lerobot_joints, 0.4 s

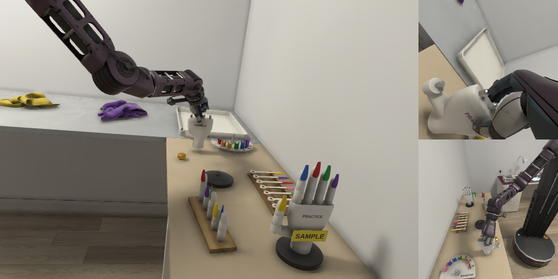R joints 8 37 23 64 51 -43 -59, 471 -545 124, 20 -35 -92, 97 17 14, 23, tips 13 21 104, 20 56 105, 5 57 105, -8 34 49, -18 34 44. Torso joints 813. Base. Camera -592 -642 424, 94 5 -33, 9 -99 12
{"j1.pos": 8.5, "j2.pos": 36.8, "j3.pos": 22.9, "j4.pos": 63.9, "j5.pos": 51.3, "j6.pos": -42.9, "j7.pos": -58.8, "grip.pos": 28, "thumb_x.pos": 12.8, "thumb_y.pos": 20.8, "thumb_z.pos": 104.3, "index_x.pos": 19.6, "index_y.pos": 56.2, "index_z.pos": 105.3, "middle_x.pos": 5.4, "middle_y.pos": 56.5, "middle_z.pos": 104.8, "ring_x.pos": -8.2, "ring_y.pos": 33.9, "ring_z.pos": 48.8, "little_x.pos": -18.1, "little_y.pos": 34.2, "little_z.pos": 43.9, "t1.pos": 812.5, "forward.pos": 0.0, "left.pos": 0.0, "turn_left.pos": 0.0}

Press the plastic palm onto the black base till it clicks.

{"j1.pos": 2.8, "j2.pos": 32.4, "j3.pos": 31.6, "j4.pos": 78.4, "j5.pos": 30.1, "j6.pos": -49.3, "j7.pos": -35.5, "grip.pos": 10, "thumb_x.pos": 13.9, "thumb_y.pos": 35.1, "thumb_z.pos": 101.1, "index_x.pos": 18.7, "index_y.pos": 49.2, "index_z.pos": 103.3, "middle_x.pos": 5.3, "middle_y.pos": 49.4, "middle_z.pos": 102.2, "ring_x.pos": -8.2, "ring_y.pos": 34.7, "ring_z.pos": 47.5, "little_x.pos": -17.8, "little_y.pos": 34.0, "little_z.pos": 43.9, "t1.pos": 813.2, "forward.pos": 0.0, "left.pos": 0.2, "turn_left.pos": 0.0}
